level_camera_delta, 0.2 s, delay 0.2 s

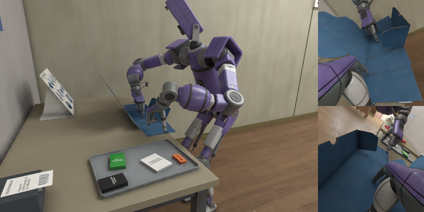R -116 415 1244, -1 100 0, 30 0 -95, 59, tips 14 -3 124, 15 97 125, 6 43 68, -10 42 61. L -16 393 967, 1 100 1, 69 0 -72, 72, tips 15 12 123, 15 -105 124, 6 -44 75, -10 -41 66. Base. Camera 1230, 0 29 96, 100 1 0

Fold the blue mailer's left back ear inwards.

R500507502501500499485t501506501i501495501m500500500r500500500 L435511481499498501499t500500500i500500500m500500500r500500500 B500500500
